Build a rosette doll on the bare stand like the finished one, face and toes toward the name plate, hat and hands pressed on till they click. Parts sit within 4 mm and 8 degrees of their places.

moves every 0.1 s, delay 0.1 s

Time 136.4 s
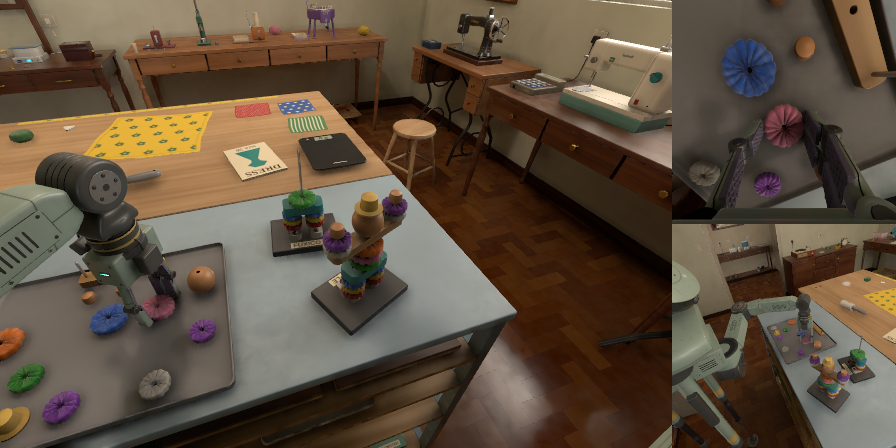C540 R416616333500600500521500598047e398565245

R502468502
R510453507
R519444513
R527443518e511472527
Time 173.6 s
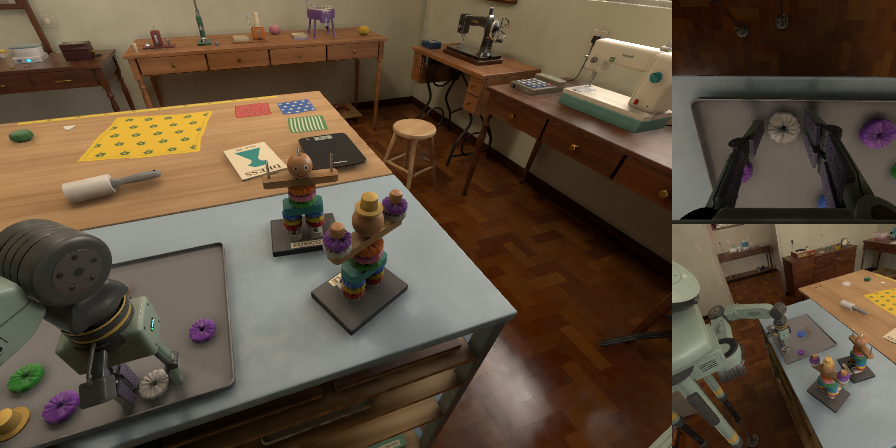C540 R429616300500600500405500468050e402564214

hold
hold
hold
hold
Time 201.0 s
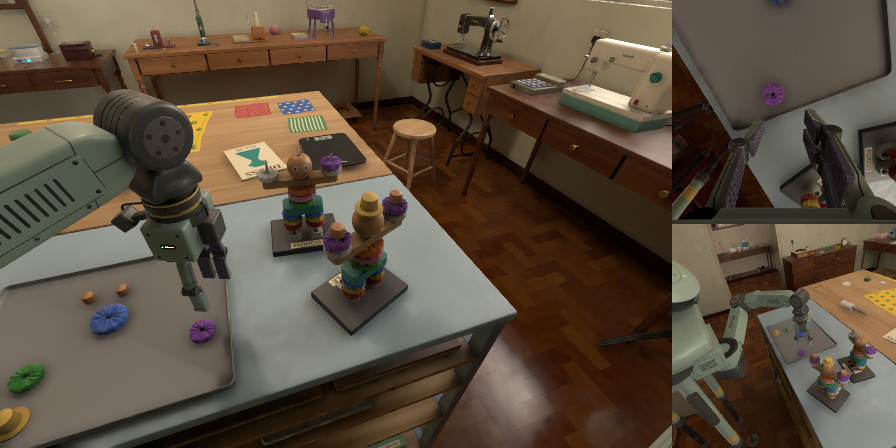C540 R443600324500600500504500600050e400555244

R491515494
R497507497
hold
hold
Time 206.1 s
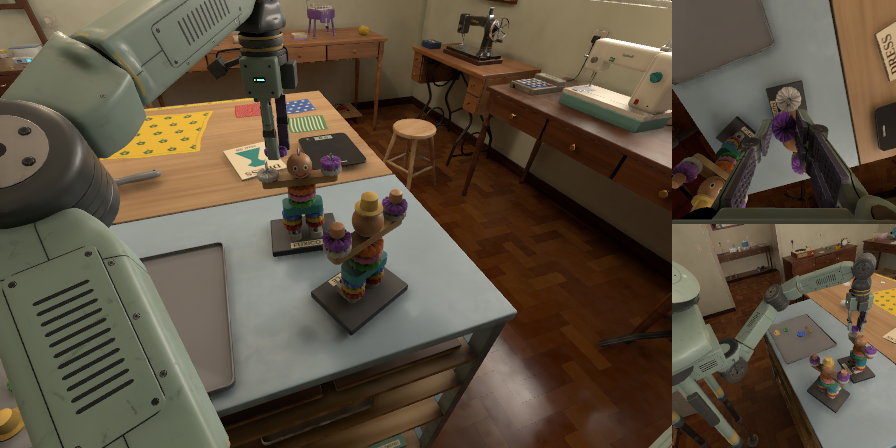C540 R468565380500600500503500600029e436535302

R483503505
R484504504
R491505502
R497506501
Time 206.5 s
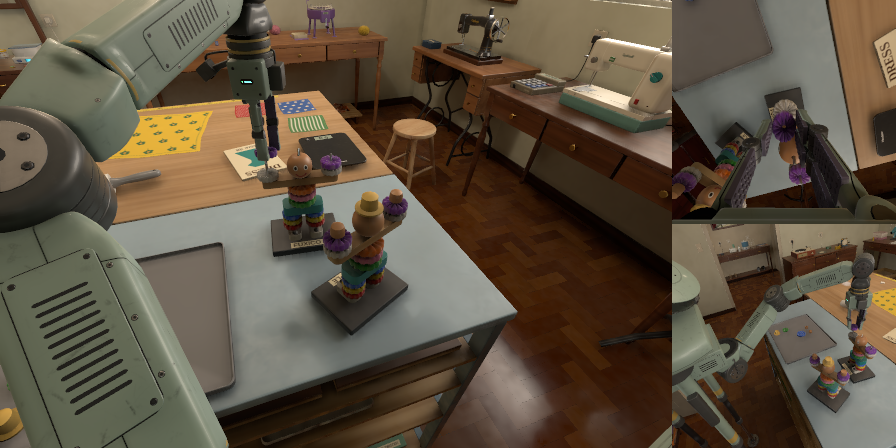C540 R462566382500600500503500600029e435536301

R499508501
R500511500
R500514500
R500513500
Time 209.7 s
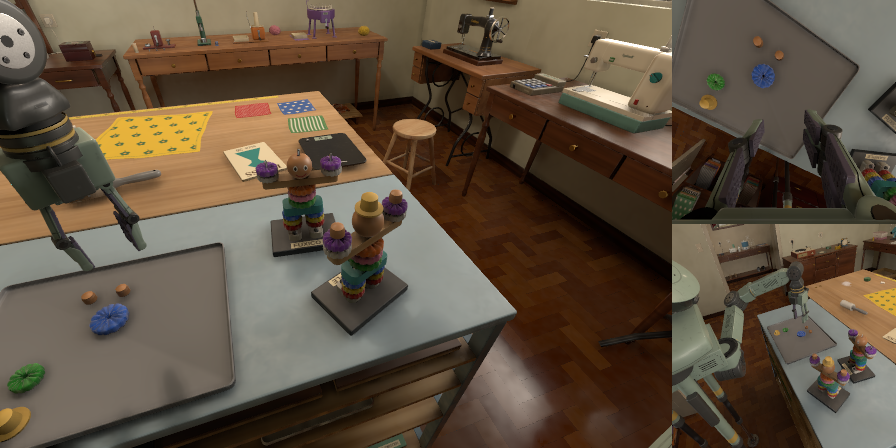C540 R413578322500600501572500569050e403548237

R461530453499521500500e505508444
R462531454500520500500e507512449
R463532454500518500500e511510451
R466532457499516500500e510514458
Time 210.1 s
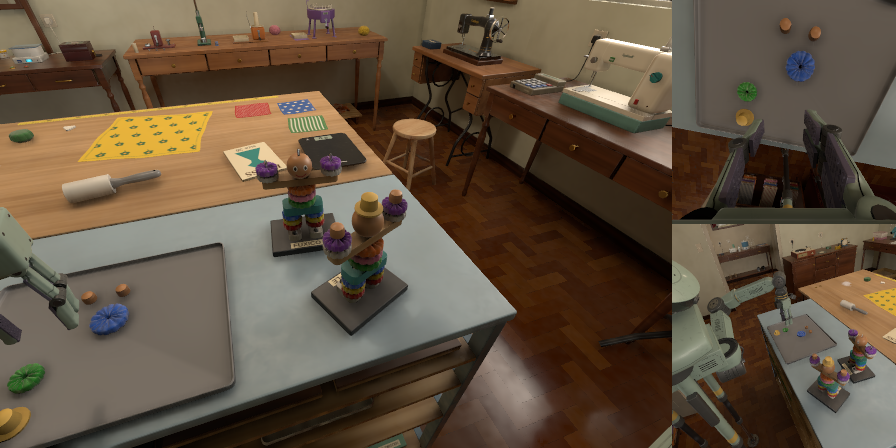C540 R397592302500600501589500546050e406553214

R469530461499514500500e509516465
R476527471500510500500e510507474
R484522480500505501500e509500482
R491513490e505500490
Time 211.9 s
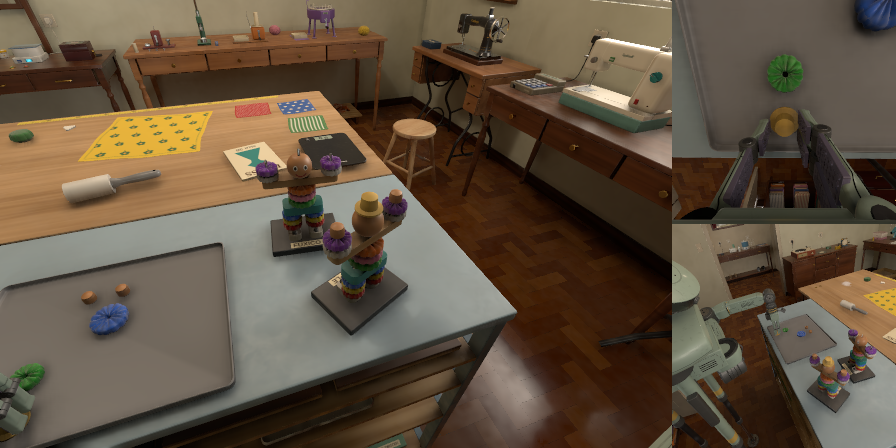C540 R385614287500600500595500532034e409561200

hold
hold
R500500500500500500481
hold
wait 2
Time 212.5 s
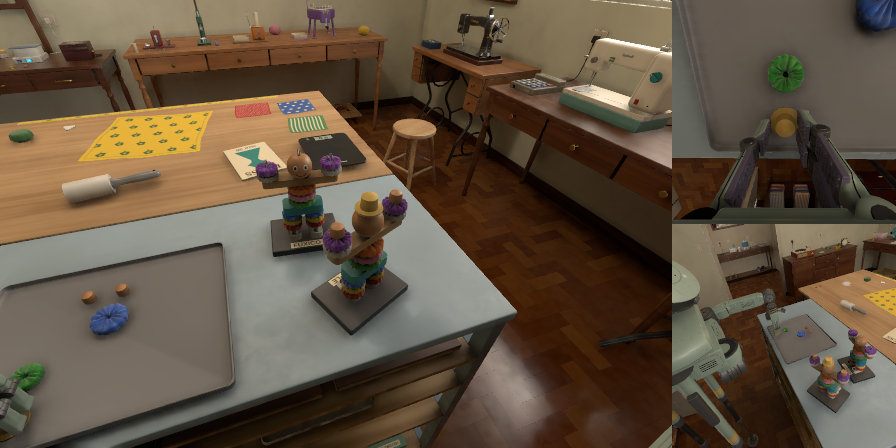C540 R385614287500600500595500532024e409561200

hold
hold
R500498500
R500488500500500500490
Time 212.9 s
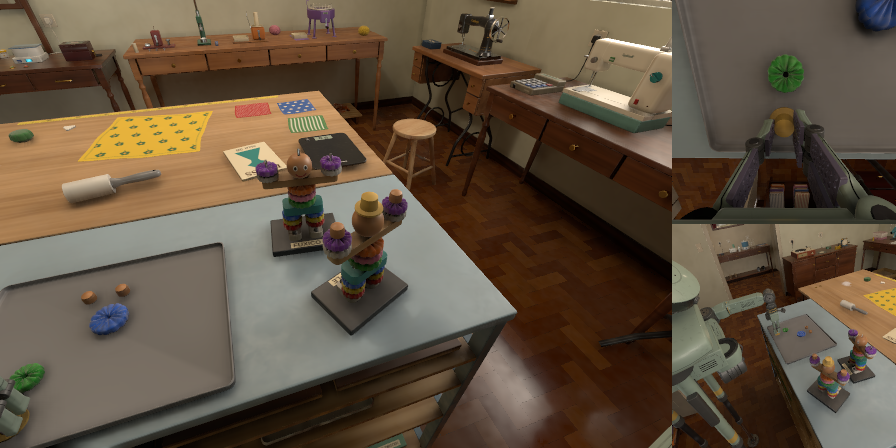C540 R385614287500600500595500532023e409561200

R502477502
R509473509
R518473518
R529473529
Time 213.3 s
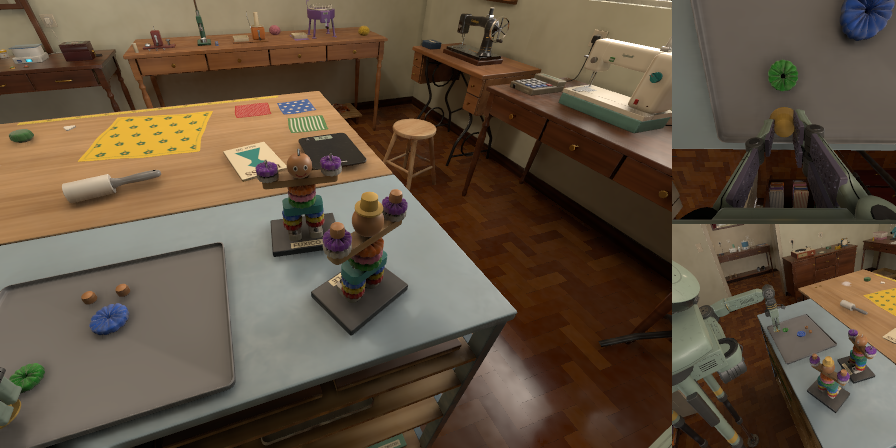C540 R388605290500600500595500532023e409555204

R539472538
R544472543
R543475543
R543476544
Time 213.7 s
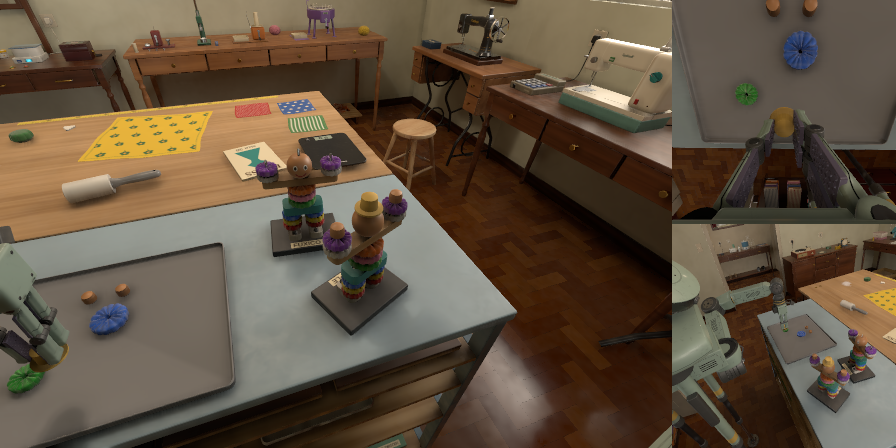C540 R404593306499600500595501532023e407545220

R544478544e495488549
R544478544e495495552
R545478545e501490554
R545479544e503494557
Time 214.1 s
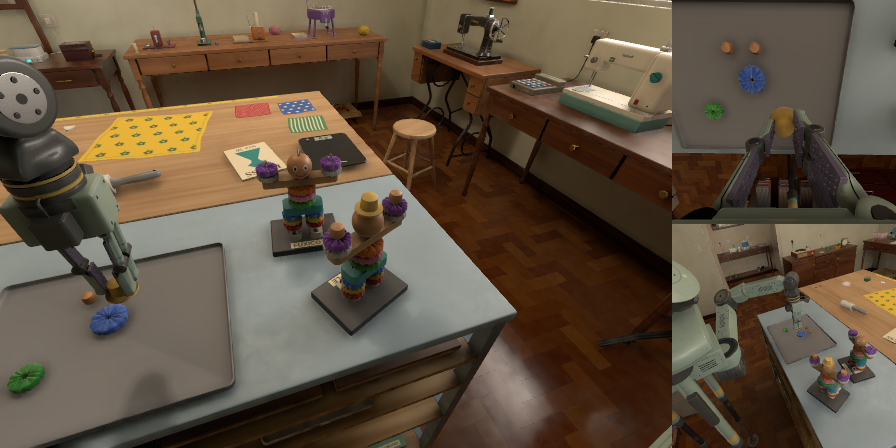C540 R423583326500600500595500532023e406540242

R544479543e506497557
R543480544
R544480544e519493557
R546479545e522498560
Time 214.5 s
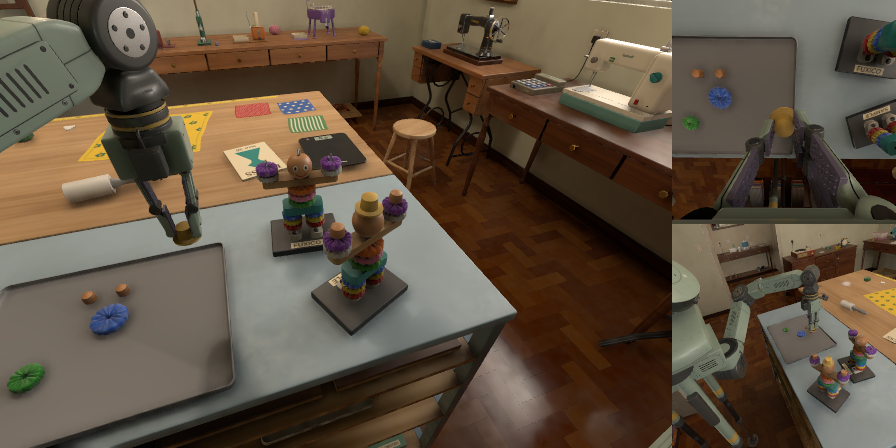C540 R442574344500600499595501532023e412537267

R545481545
R544481545
R544481544
R542482542
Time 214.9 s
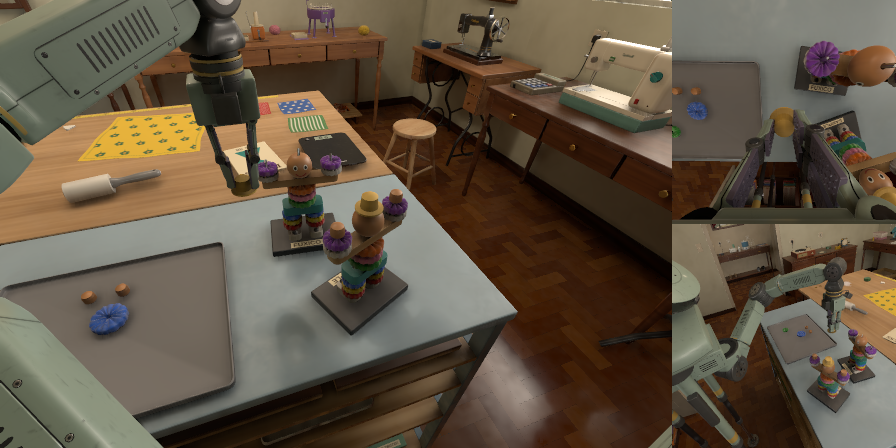C540 R462565364500600499595500532023e427533291

R535485536
R526488527
R517492518
R508497509
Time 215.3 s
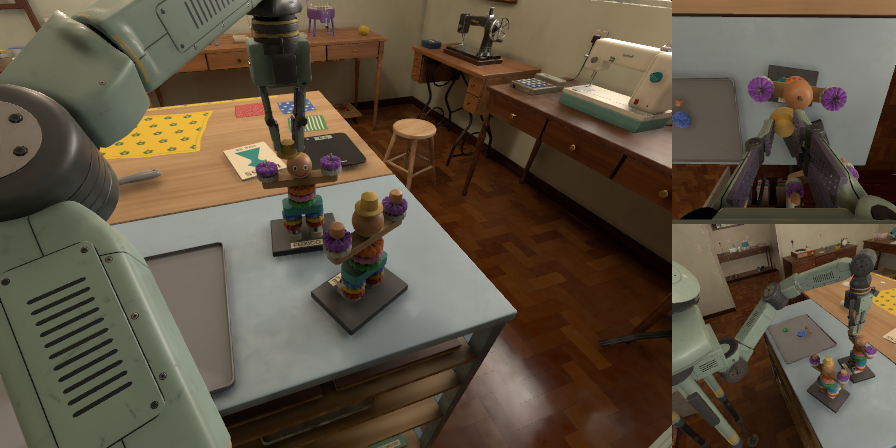C540 R476559378500600500595500532023e441531303

hold
hold
hold
hold
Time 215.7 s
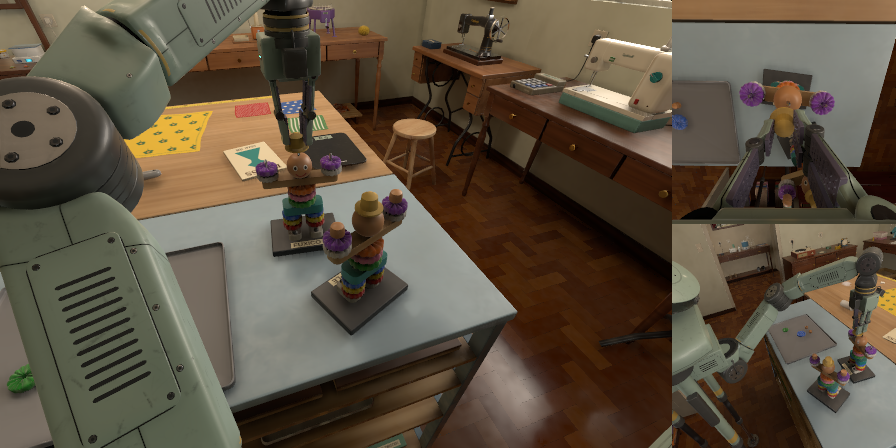C540 R477558379500600500595500532023e441531303

hold
hold
R500502510
R500503518
R500506515499500500500
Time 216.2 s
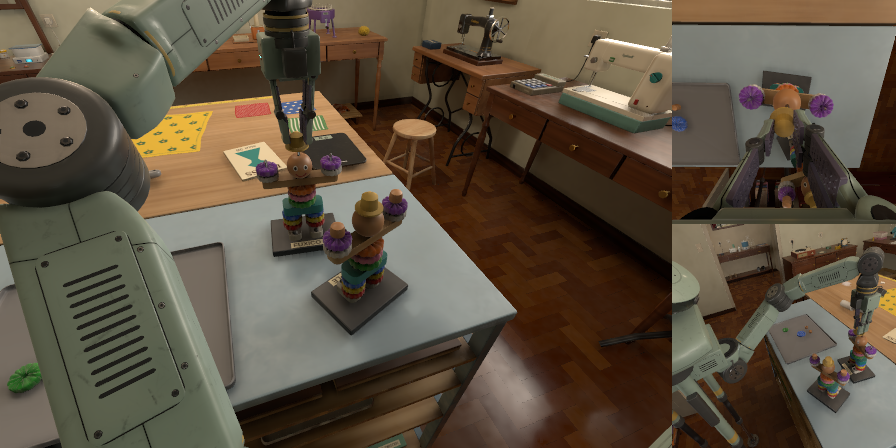C540 R477559383500600500595500532023e444532306

R499507507
R499507502
R500508500
R500508500
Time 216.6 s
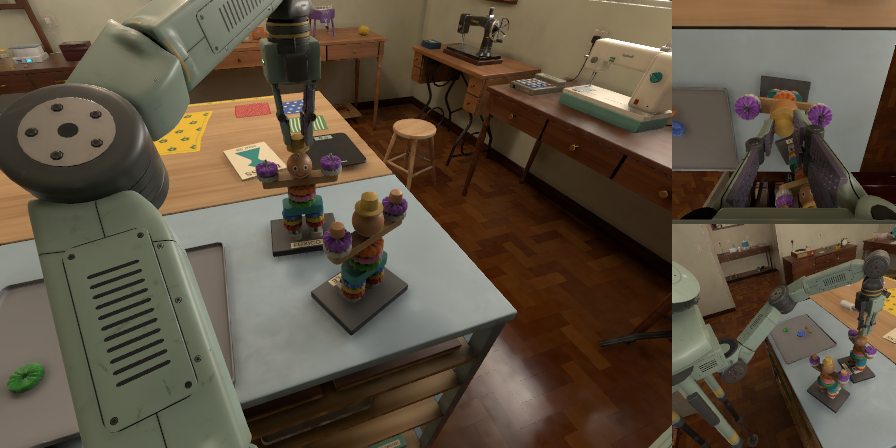C540 R477563385500600499595500532023e444534308

R500508500
R500506500
R500505500
R500505500
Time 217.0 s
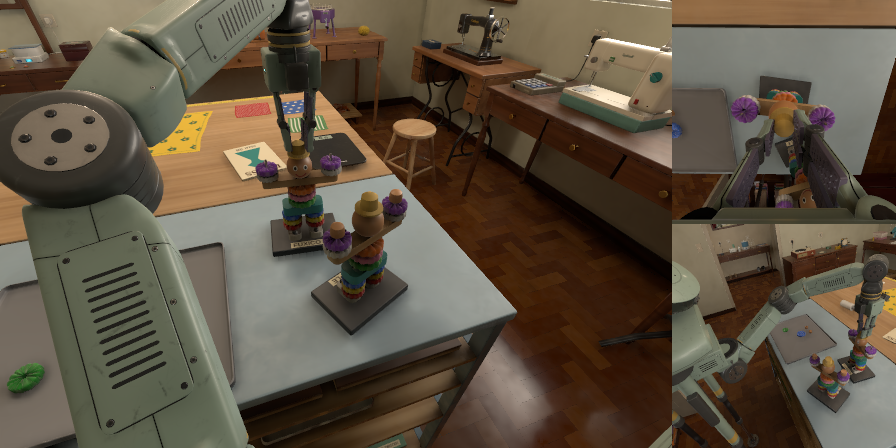C540 R477565385500600500595500532023e443535307

R500505500
R499506500
R499505501
R499503501
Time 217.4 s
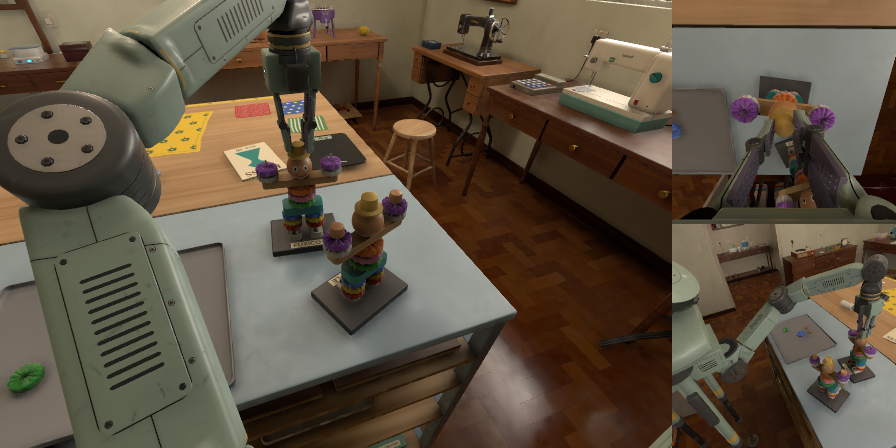C540 R477565385500600500595500532023e443535307

R500500500
R500500500
hold
hold
R500500500500500500511
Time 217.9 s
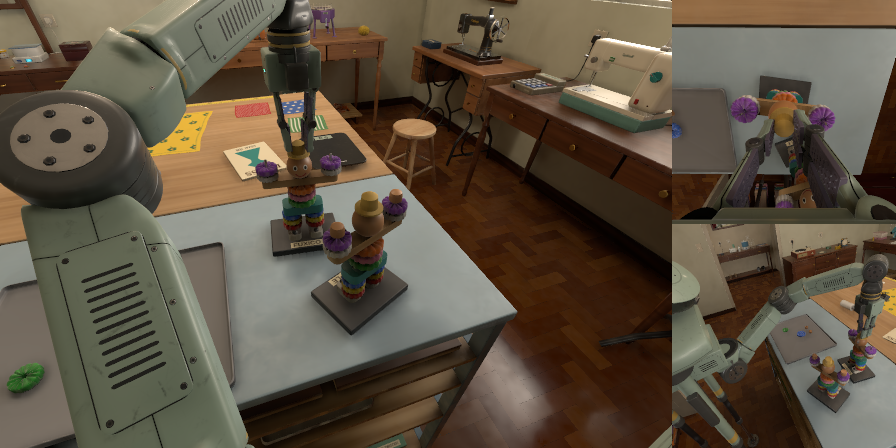C540 R477564385500600500595500532023e443535307

hold
hold
hold
hold
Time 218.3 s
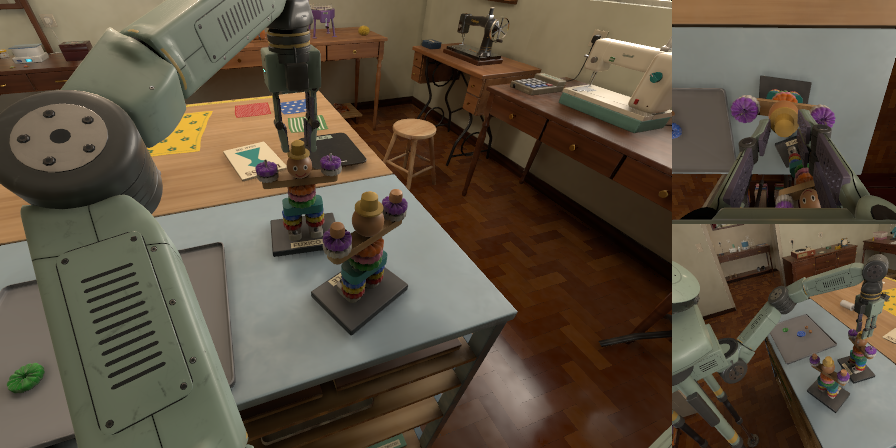C540 R477564384500600500595500532034e443535307

hold
R500493500
R500481500
R495476497
R486481493
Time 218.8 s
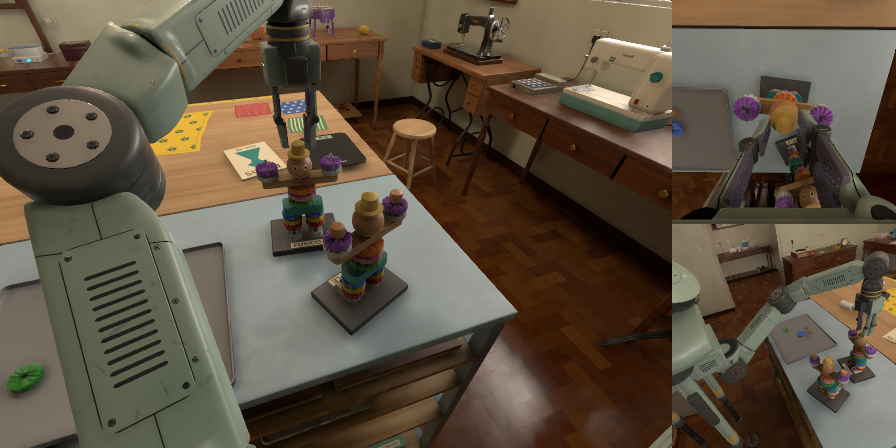C540 R477559384500600499595500531034e446532307

R471494486
R457507479
R449516475
R446521474
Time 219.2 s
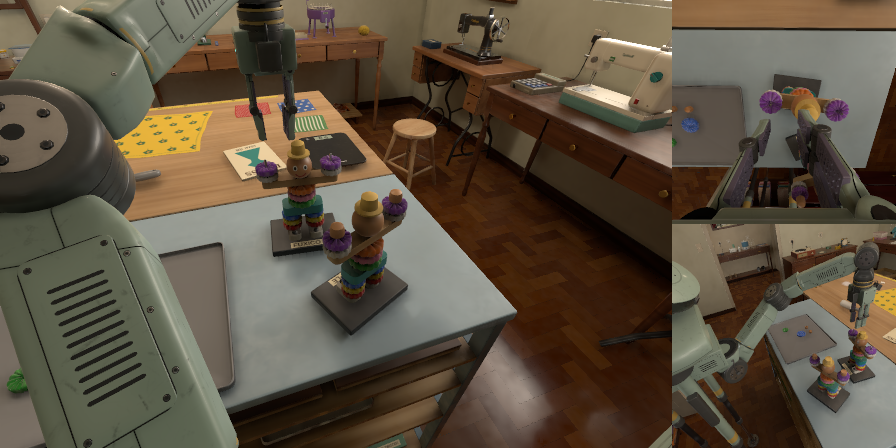C540 R460560376500600500595500532034e433533297

R447524474
R447526474
R448527474
R448529474
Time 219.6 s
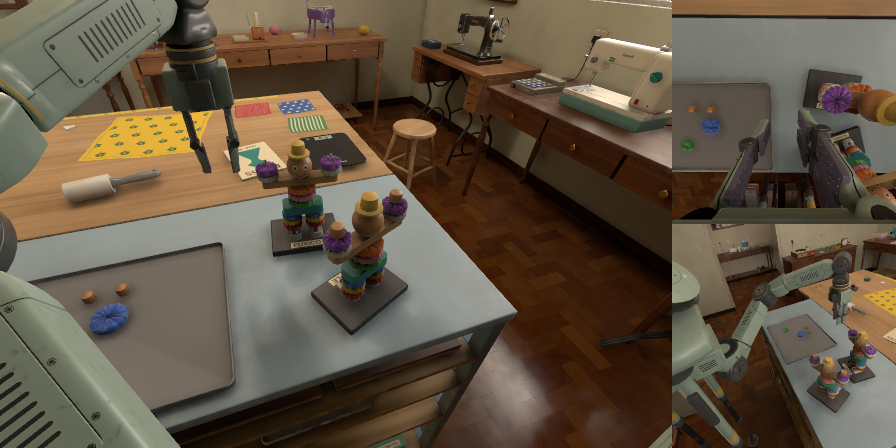C540 R440569366500600500595500532034e417538282

R448529474
R449528475
R449529475
R450529475
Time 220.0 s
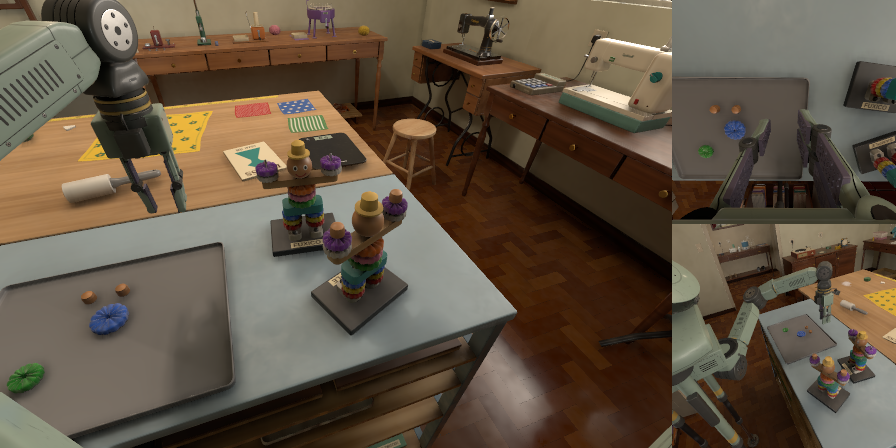C540 R418582355500600500595500531034e407546267

R449530475
R450530476
R453529477
R457529478
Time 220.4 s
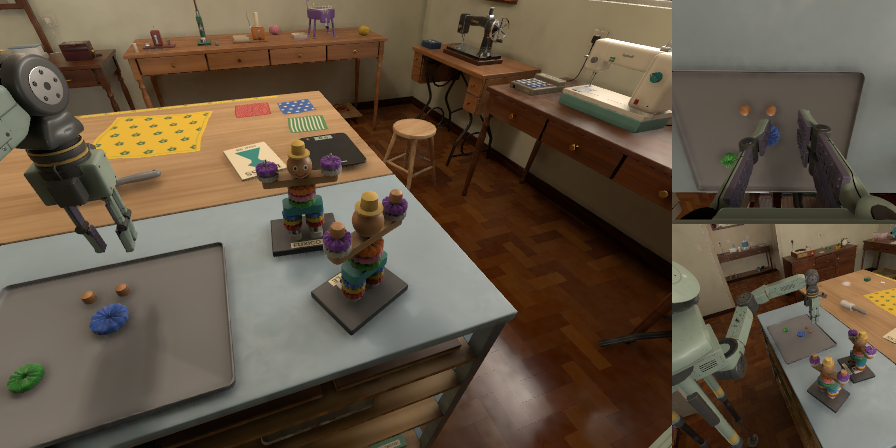C540 R394596343500600500595500532034e401554255

R467524483e493518484
R479518490
R488512495
hold
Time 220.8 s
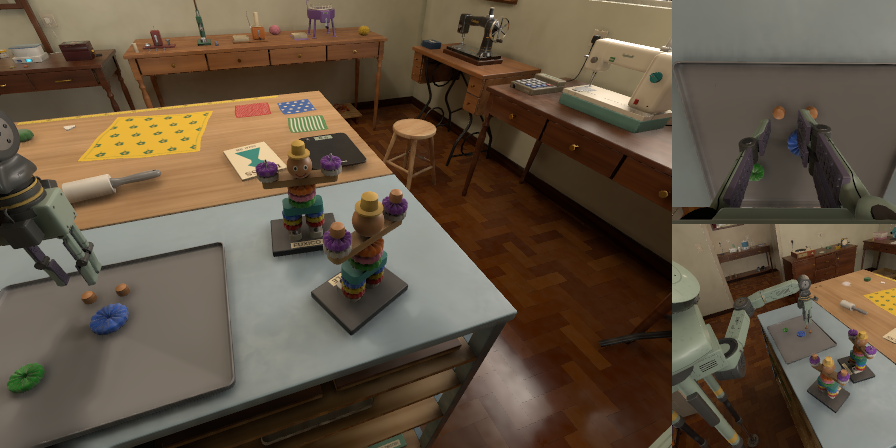C540 R383604338500600500595500531034e399560251

hold
hold
hold
R500500500
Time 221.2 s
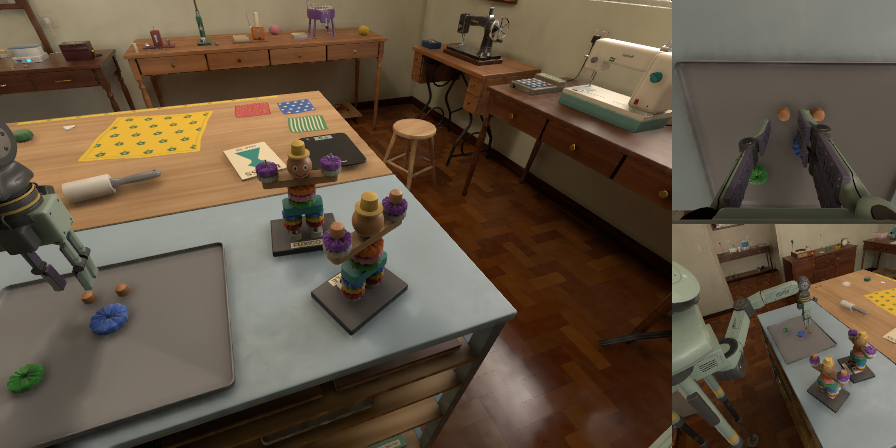C540 R383605338500600500595500532034e399559251

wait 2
R500509500500500500496
R499518500
R499522499
R500519499
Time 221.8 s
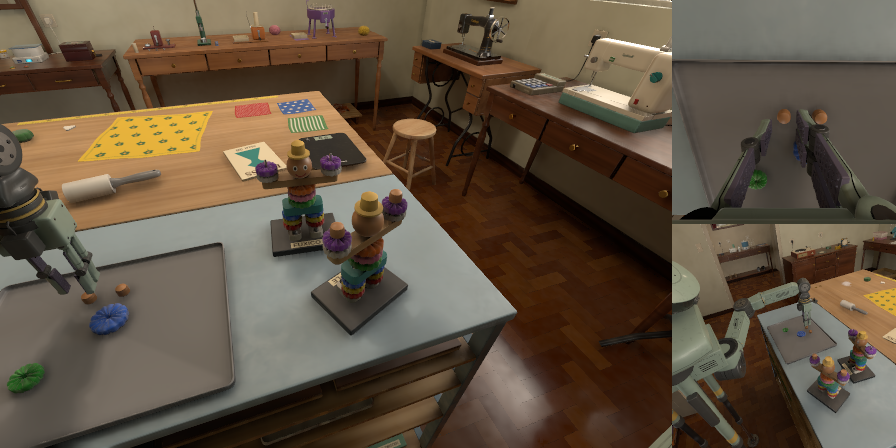C540 R383610338500600499595500532030e398562250

R500515500
R500511500
R500506500
hold
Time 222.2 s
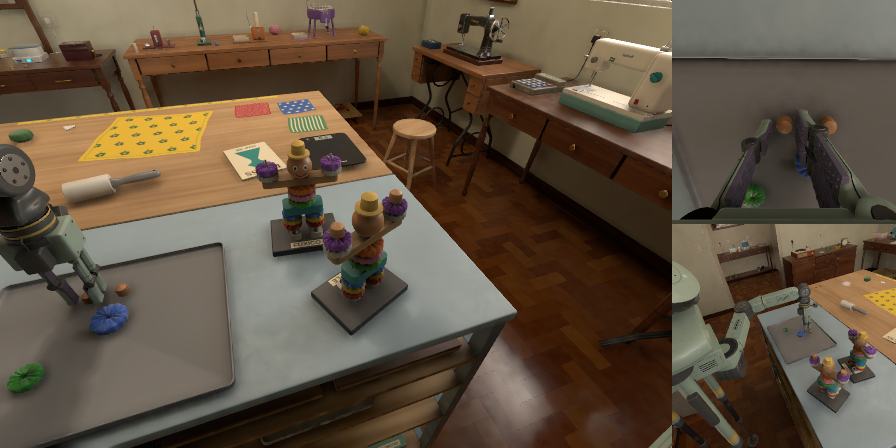C540 R383616338500600499595500532030e398565249

hold
R500500500501500500481
hold
hold
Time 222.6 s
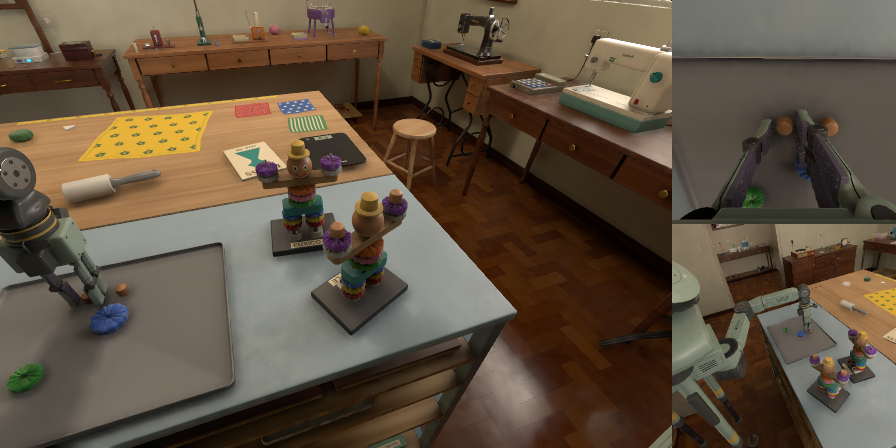C540 R383616338500600500595500532020e398565249

hold
hold
hold
R500497500
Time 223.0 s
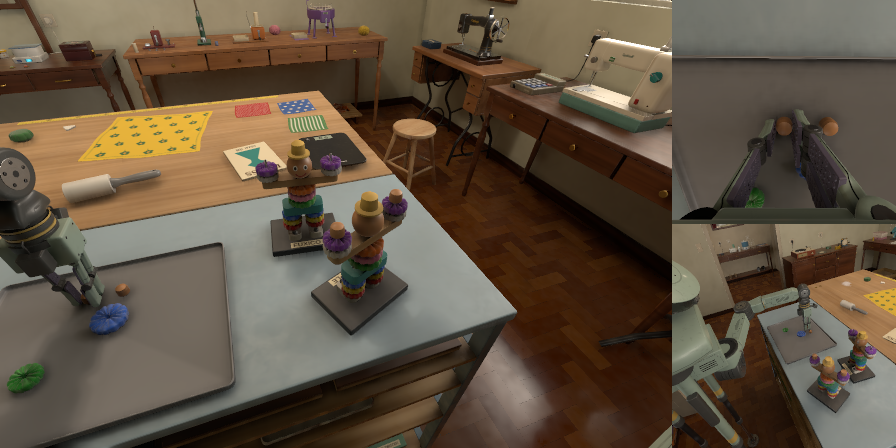C540 R383616338500600500595500532019e398565249

R500486500
R503472500
R516460501
R530456500499500500500
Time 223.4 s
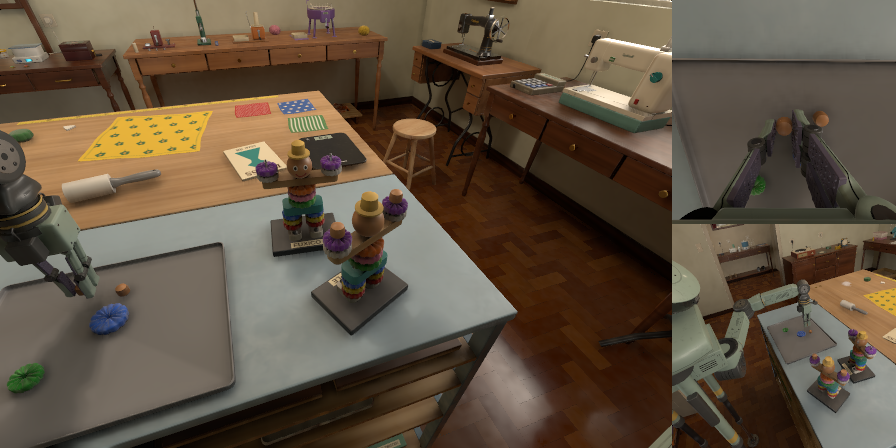C540 R385605338500600501595500532019e399560249

R543457501
R551461501
R556464500
R557468501
